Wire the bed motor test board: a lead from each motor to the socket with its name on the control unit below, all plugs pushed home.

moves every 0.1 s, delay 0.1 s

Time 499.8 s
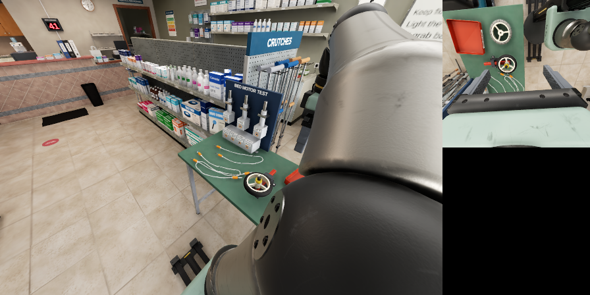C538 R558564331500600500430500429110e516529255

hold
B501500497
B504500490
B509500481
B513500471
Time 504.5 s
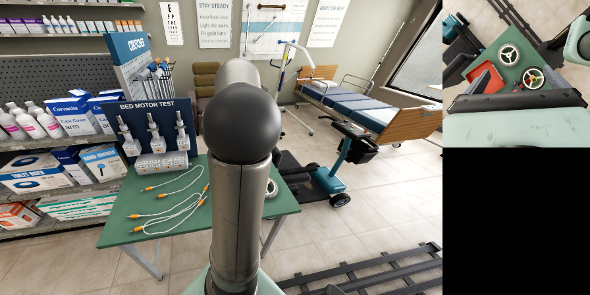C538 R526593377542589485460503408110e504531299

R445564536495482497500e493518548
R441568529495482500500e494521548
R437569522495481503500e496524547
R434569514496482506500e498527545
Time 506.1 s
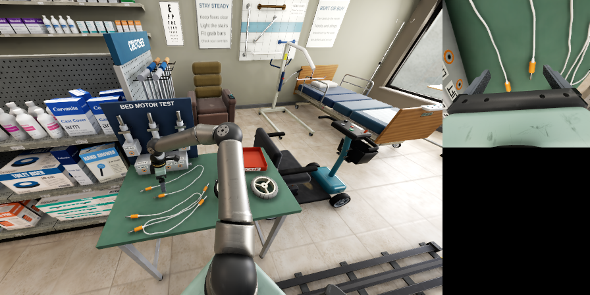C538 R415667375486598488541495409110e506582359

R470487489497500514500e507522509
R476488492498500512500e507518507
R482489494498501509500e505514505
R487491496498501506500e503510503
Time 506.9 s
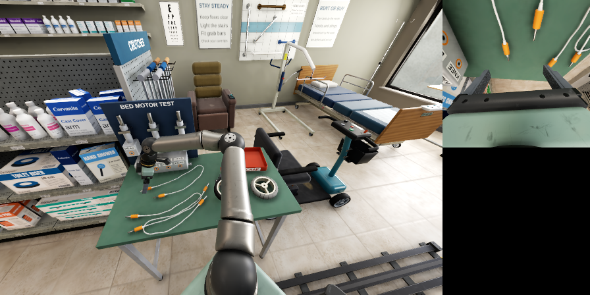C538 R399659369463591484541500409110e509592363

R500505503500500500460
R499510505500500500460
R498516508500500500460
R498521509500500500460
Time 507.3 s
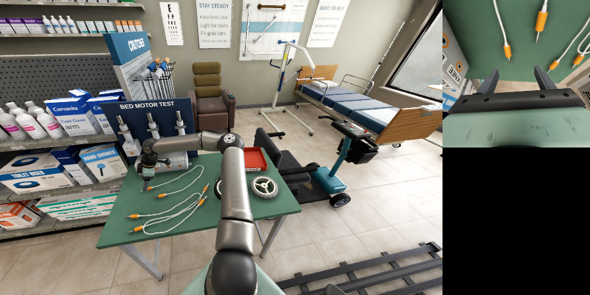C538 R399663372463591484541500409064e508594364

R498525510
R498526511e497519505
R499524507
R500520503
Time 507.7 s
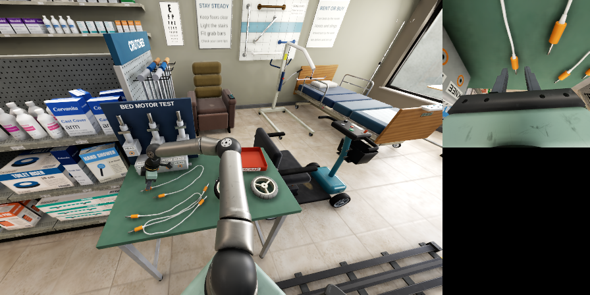C538 R398675375463591483541500409034e506601366

R500514500
R500510500
hold
hold
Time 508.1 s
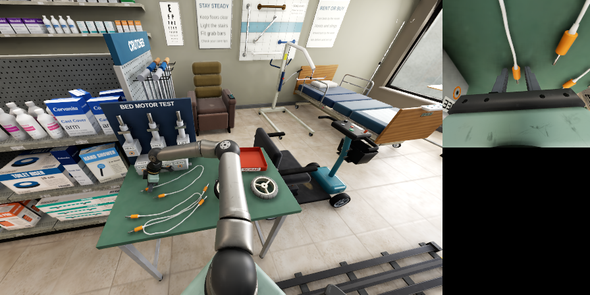C538 R398679376463591483541500409034e506603366

R500500500500501501466
hold
R500500500500500500500
hold
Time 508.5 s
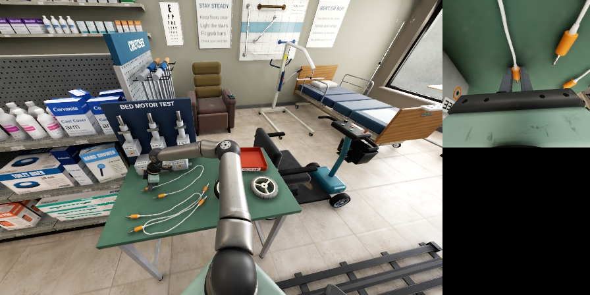C538 R398679376462591484540500408014e506603366

hold
hold
R499491500500501500500
R498483500500505500500
R496483500500514500500
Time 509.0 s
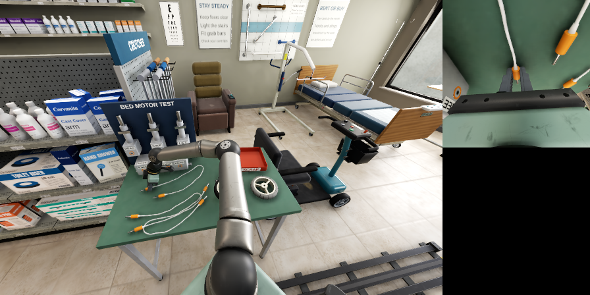C538 R398676376462591484539500408014e506600366

R494487501500522500500e498475493
R492490501500527500500e494472491
R492493501500529500500e488469489
R492494501500529500500
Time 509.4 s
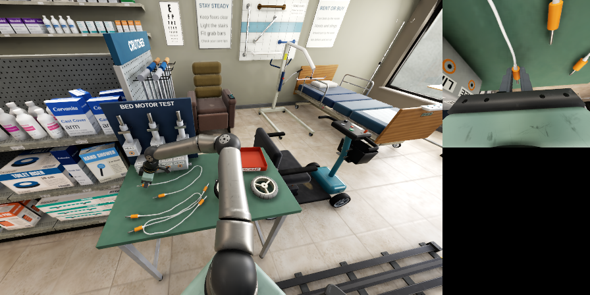C538 R395671376459591498505500400014e503588362

R492496501500529500500
R492498501500529500500
R492498502500529500500e472475482
R492498503500530500500e471481483
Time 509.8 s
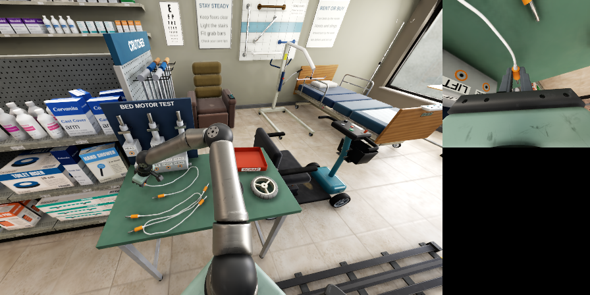C538 R391670377462591516462500408014e492575354

R492500505500530500500
R493500506500529500500
R495500508500529500500
R496500509500530500500
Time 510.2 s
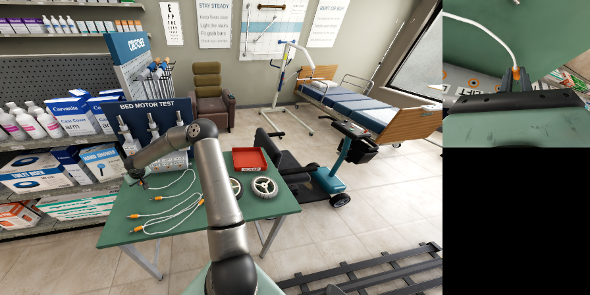C538 R388669379473591531426500433014e479569347

R497501510500529500500e476503493
R498502510500528500500e479507496
R498502512500525500500
R497503513500517500500
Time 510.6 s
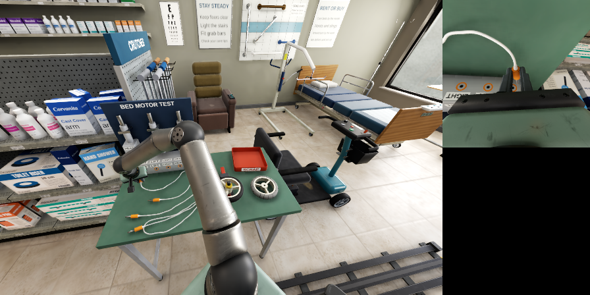C538 R387670383488591539404500471014e470571345

R497503515500509500500
R499501510
R499500503
hold
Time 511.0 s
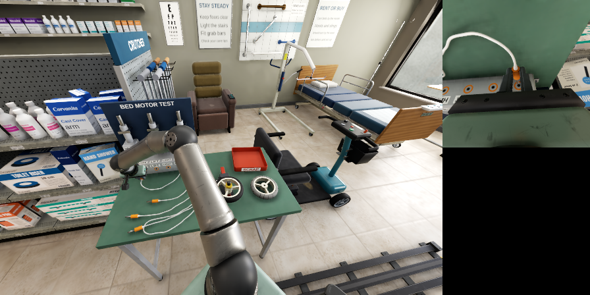C538 R386671388493591540401500483014e467574345

R500500500500500500500
R500500500
R499500501
R498500503
R499500504
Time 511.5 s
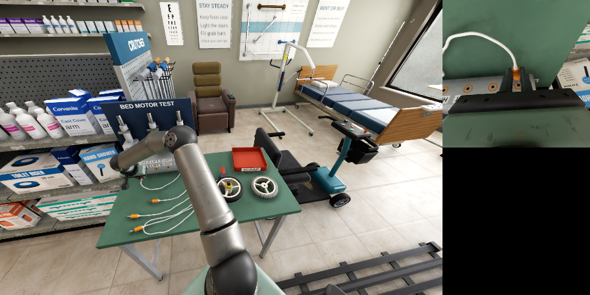C538 R386671389493591540401500483014e467574345

R499500504
R499500504
R499500505
R499500506
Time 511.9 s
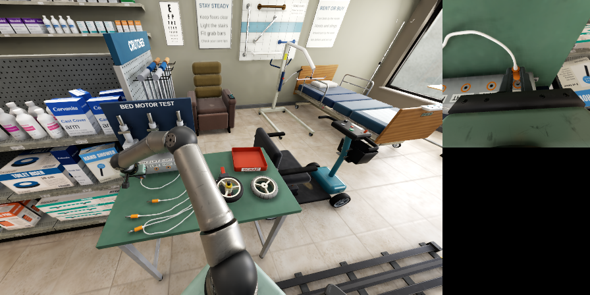C538 R385671390493591540402500483014e467575346

R499500508
R499500509
R500500510
R500500510501500500500
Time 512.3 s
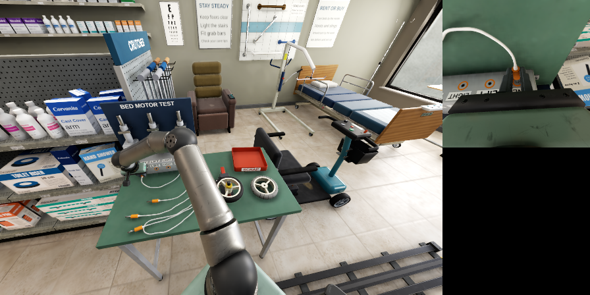C538 R385671394493592540402500483014e466577347

R500500513502500500500
R500500514
R501499515503501501500
R501500518
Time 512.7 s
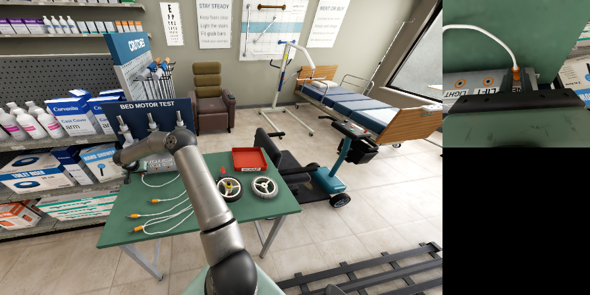C538 R384671396493592539402500482014e466578348

R500500520
R501499520
R502499518504501500500
hold
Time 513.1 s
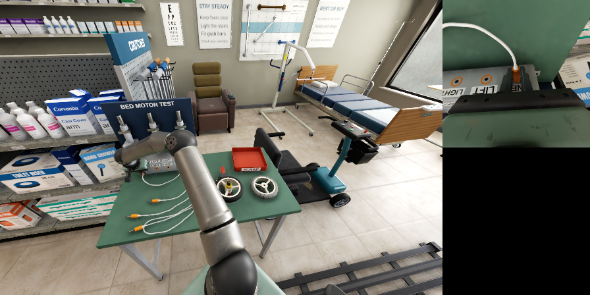C538 R384671399492591540402499482014e466580349

hold
R501499511503500500500e502502502
R501500505501500500500
R500500501500501500500
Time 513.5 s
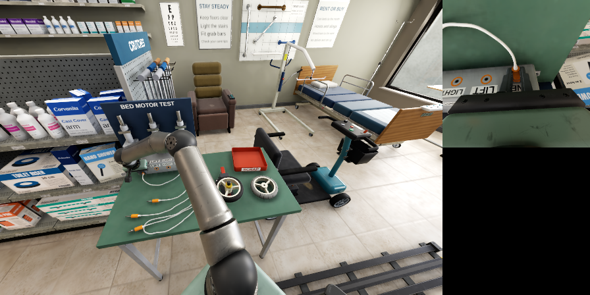C538 R384671399493591540402500482014e466580349

R500500499
R500500498
hold
hold
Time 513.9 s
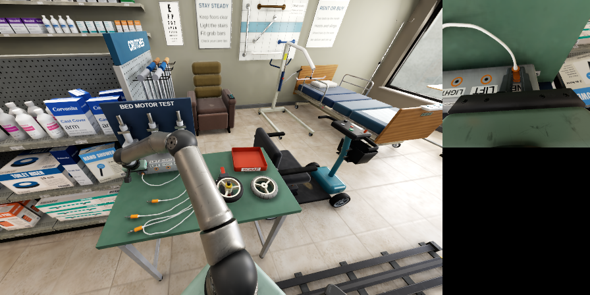C538 R384671398493591540402500483014e466580348

R500500500500500500500
hold
hold
hold
R500500499500500500519
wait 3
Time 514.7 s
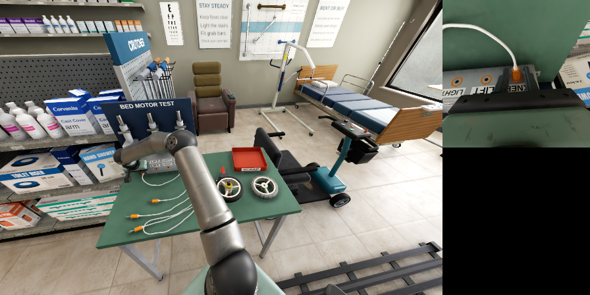C538 R384671398493591540402500483033e466580348

R501497499
R503490494499500500500
R510483489
R522479485
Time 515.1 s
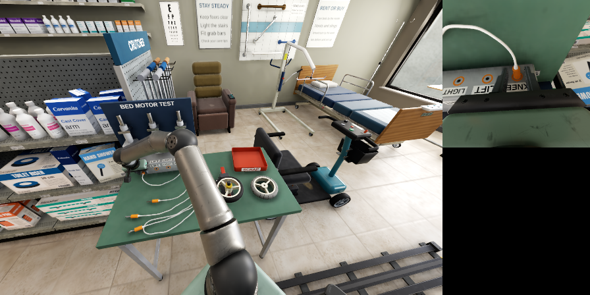C538 R385668396493592539402500483033e469576347

R535480484500502499500
R545486484500505499500e531468489
R550493486500507499500e531471489
R553498488500510499500e527474487
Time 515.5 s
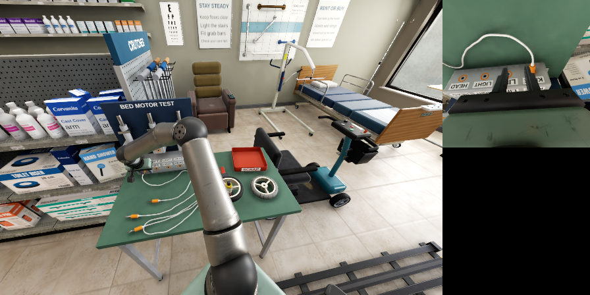C538 R401661389495592540401500487033e481561342

R553502488500512499500e524477485
R553504489500512498500e521480485
R553505490500512498500e519482486
R553507490499512499500
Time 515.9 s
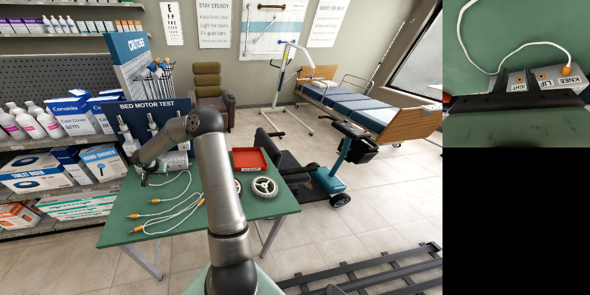C538 R425661384504591541400502504033e491552335

R553508490499512499500
R553508490500512498500
R552508490500512498500e515489488
R552508490500511498500e516491490
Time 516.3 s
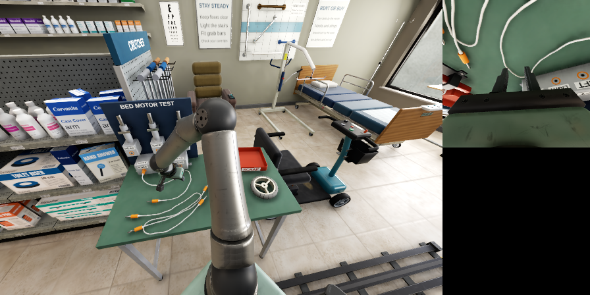C538 R448665380513591539403504523033e498545329

R551509491500510499500
R548510491499507499500
R541510492499505499500
R528509494
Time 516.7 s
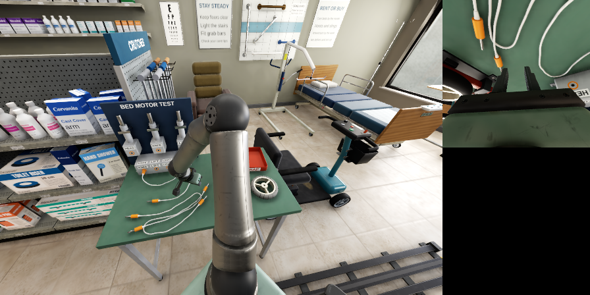C538 R470669376519591537406505535033e504542324

R516507497
R507504499
hold
hold
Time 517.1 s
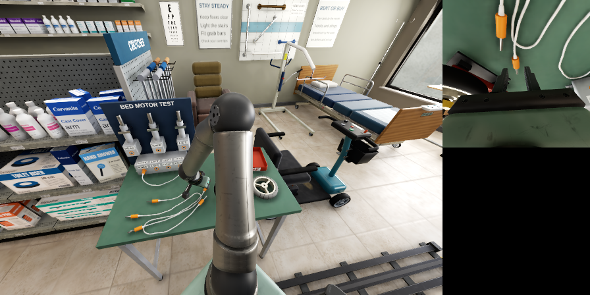C538 R476671374519591536407505536033e505542324

R500509500
R501517500
R501517500500499500500
R500512500
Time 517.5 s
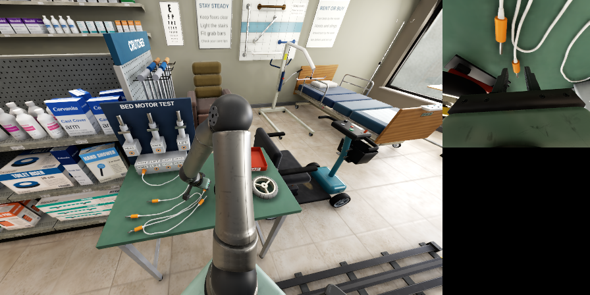C539 R476676374519591536407506536033e503545329

R500506500e502505507
hold
hold
R500500500500500500467
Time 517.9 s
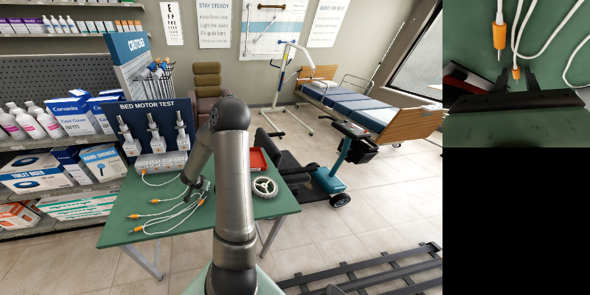C538 R476678374519591536407505536033e504546331

hold
hold
hold
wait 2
R497492501
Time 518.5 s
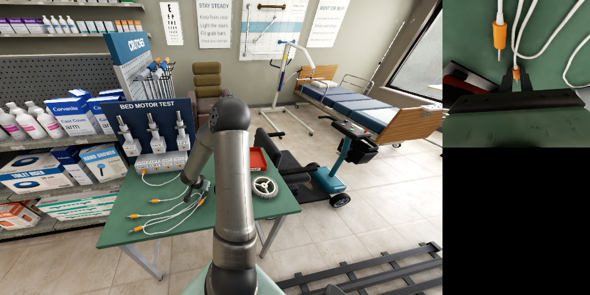C538 R476678374519591536407505536014e504546331

R493484503500499500500
R480481507500495501500
R466482512500489501500
R456486515501483501500
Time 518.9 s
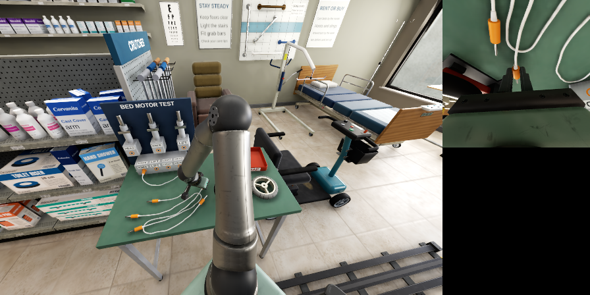C538 R470672377516591537405505530014e503544327

R451492516501480502500e496508511
R451497520500478503500
R454500524500478503500
R460502527500482502500
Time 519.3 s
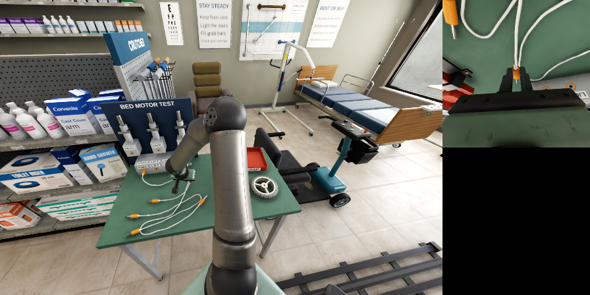C538 R449669385502591540400502500014e501549333

R468503530500486502500
R481503526500492501500e502518519
R491502518500497501500
R497502510
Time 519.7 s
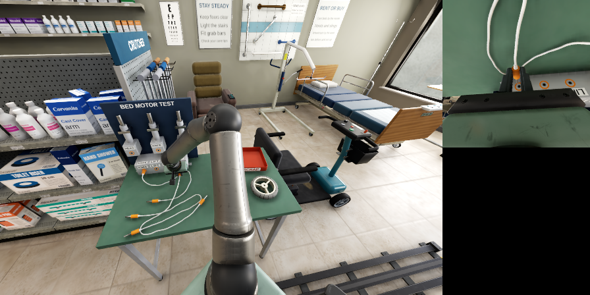C538 R437670396493592540402500483014e501556341

hold
hold
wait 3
R501500500
hold
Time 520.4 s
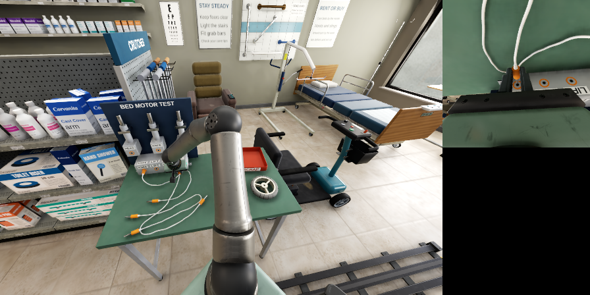C538 R437670398493591540402500482014e501557342

hold
hold
R500500502
R500499504
R499500506501500500500
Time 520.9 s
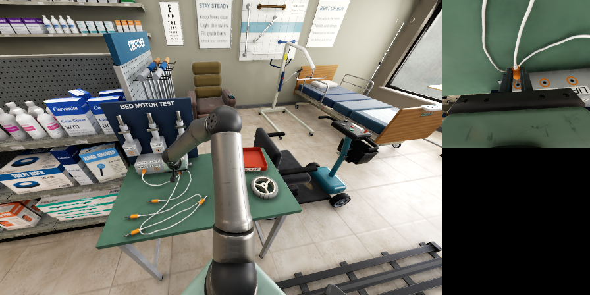C538 R437670399493591540402500482014e501557342

R499500506
R499500506
R499500507
R499500509
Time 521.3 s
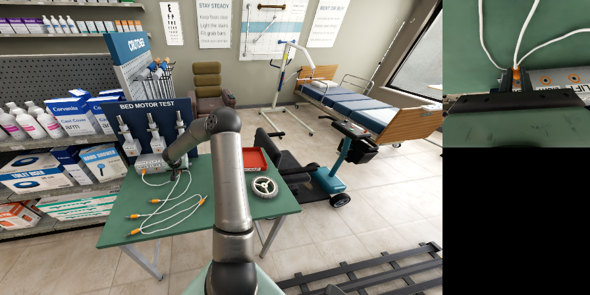C538 R437670401492591540402500482014e501558343

R499500510
R500500510501500500500
R499499512502500500500
R500499513
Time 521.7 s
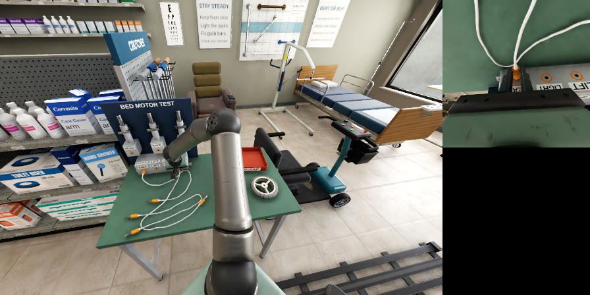C538 R436670405492591541402500482014e501560345

R500499514502501500500
R499499517503501501500
R499499519
R500499518504500500500
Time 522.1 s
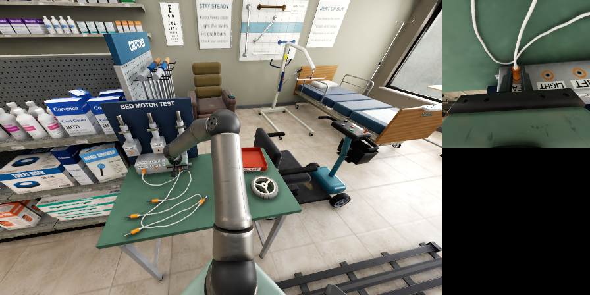C538 R436670408492591540402500482014e501561347

R500499516
R500499516
R500499516504500501500
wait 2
R500499510503500501500
R500500505501500500500
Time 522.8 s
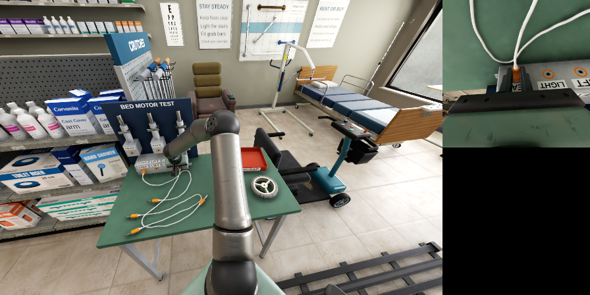C538 R435670408493591540402500482014e500561347

R500500501500500500500
R500500499e502501501
R501500498
hold
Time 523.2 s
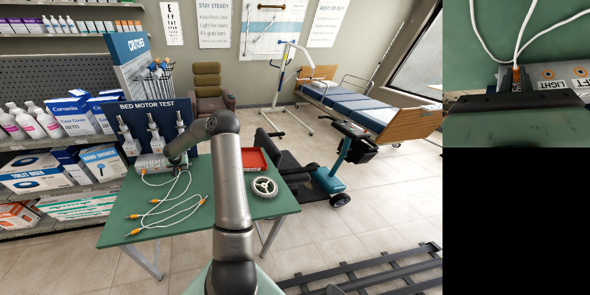C538 R435670407492591540402500482014e501562346

hold
R500500500500500500500
hold
hold
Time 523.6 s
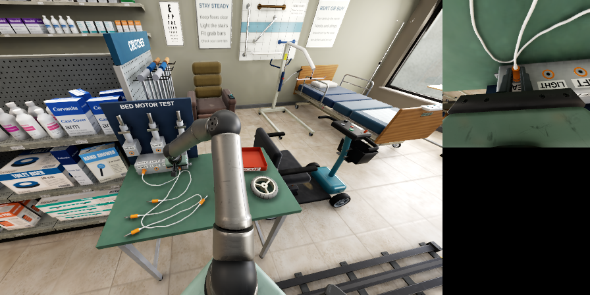C538 R435670408492591541402500482014e501562346

hold
R500500499500500500519
hold
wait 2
R500497498
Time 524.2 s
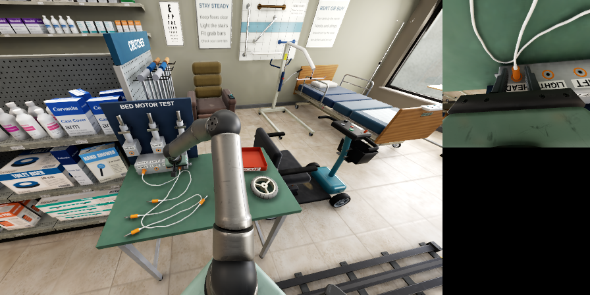C538 R435670407492591541402500482033e501561346

R500491493499500500500
R499484485499498499500
R495480474500492499500
R491480465500485500500
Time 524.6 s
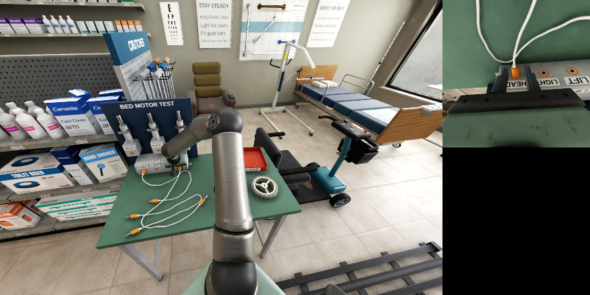C538 R435664401491591540403500477033e502556341

R488486462500478500500e514486486
R486493463500474500500
R486497464499473500500
R486499464499473500500
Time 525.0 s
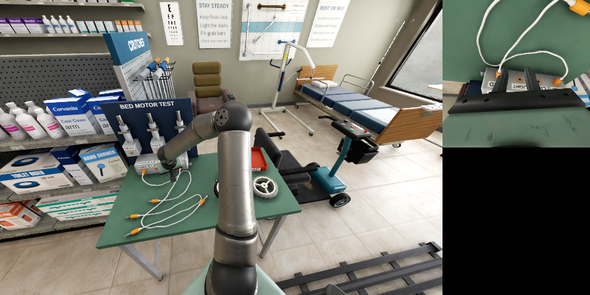C538 R429660384477591534418500443033e508551336

R486501465500473500500
R485503465500473501500e514508507
R485504465499473501500e515513512
R487505465499473500500e513515514
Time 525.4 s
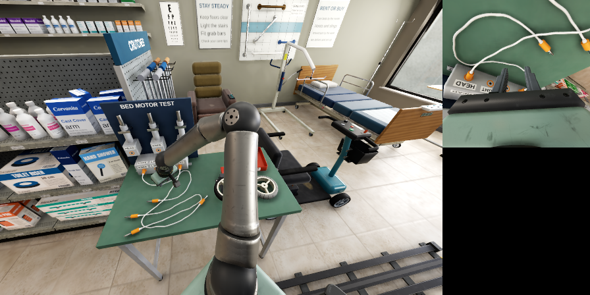C538 R422661368465591521448500415033e513553338

R486505464500472500500e511517516
R486506464500472500500e509520518
R487506465500473500500e506523519
R487506465500473500500
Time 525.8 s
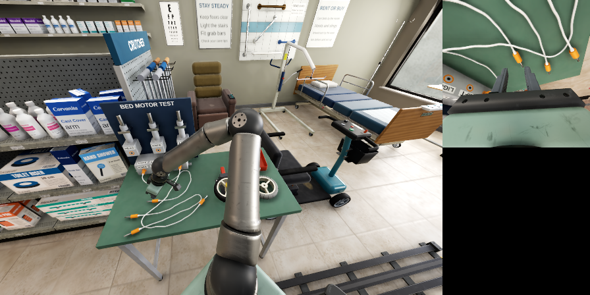C538 R417663353460591505487500401033e517562346

R487506465500473500500
R487507464499473500500
R487507462499473500500
R487508462500475500500e485525517
